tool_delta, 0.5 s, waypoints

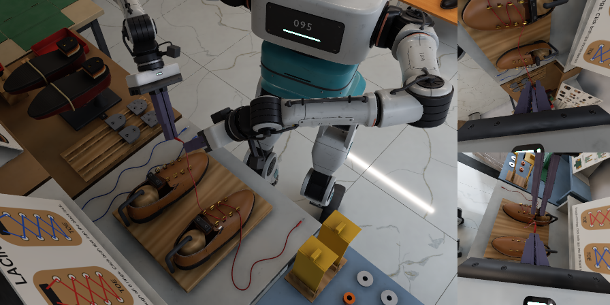R -182 820 628, 20 77 -61, -65 -36 -67, 2. L -123 801 579, -65 72 25, -65 -36 -67, 12. Base. Camera 1071, -4 82 57, 100 4 0

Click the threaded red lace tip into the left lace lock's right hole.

R507500505500507500498 L489500519 B500500500
